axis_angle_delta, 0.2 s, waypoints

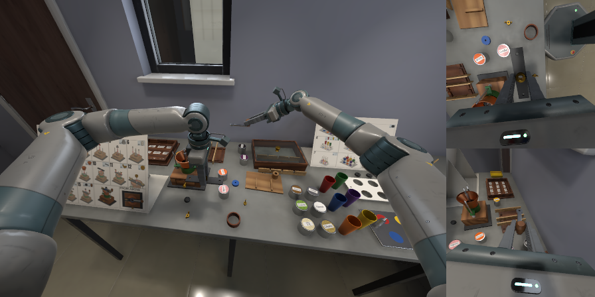R 854 -52 270, 32 76 -57, 92 -39 0, 27. L 522 122 188, 0 0 -100, -100 1 0, 32. Base. Camera 143 8 640, 78 8 -62, 10 -100 0

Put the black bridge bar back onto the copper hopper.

right position: 0.0 0.0 0.0; gripper: 0.0
left position: 2.2 1.9 4.4; rotation: 0.50 -0.77 0.40 0.1; gripper: 0.0
base: 0.0 0.0 0.0
